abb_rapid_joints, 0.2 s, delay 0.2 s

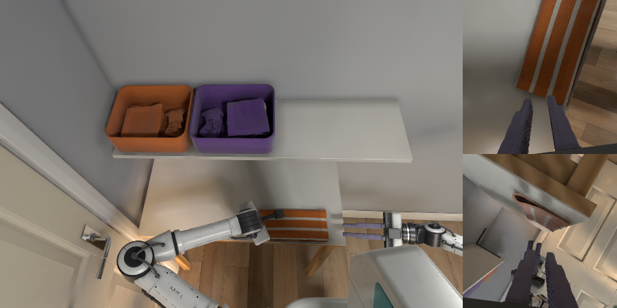R joints 70 62 -108 103 4 40 30, 404 -78 846, 8 98 -19, -93 1 -37, 18. L joints 104 63 -112 131 -107 67 8, 416 216 850, 31 -11 -95, -86 -45 -23, 24. Torso joints 297. Base. Camera 61 202 1923, 51 11 -86, 6 -99 -8
T_ROB_R: MoveAbsJ [70.0,61.8,-108.2,102.8,3.8,40.0,29.9], vmax, fine, tool0;
T_ROB_R: g_MoveTo 18.2;
T_ROB_L: MoveAbsJ [104.3,62.5,-112.2,131.4,-106.8,66.6,8.4], vmax, fine, tool0;
T_ROB_L: g_MoveTo 24.3;
Set_torso [297.2];
Set_base [0.0,0.0,0.0];

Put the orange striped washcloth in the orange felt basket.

T_ROB_L: MoveAbsJ [103.2,53.4,-108.8,126.7,-102.1,71.5,27.1], vmax, fine, tool0;
T_ROB_L: g_MoveTo 28.3;
Set_base [0.1,0.0,0.0];
